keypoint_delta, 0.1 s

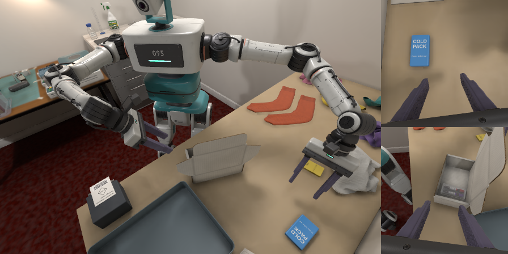R -130 482 398, 55 81 19, 32 0 -95, 62. L 350 597 264, -28 93 -25, -68 0 74, 70. Base. Camera 676, -6 71 70, 100 8 0

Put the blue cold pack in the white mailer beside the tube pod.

R501500501499500499499500499 L501500502499500498500500499 B517499456
